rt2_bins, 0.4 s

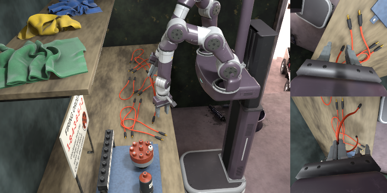R 419 -19 1097, 46 1 -89, -89 8 -46, 6. L 371 121 928, 3 -11 -99, 92 39 -1, 45. Base. Camera 453 1207 1831, 0 -81 -58, -100 4 -6

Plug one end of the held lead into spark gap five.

0 128 128 128 128 128 128 255 133 128 115 158 98 100 132 128 128 128
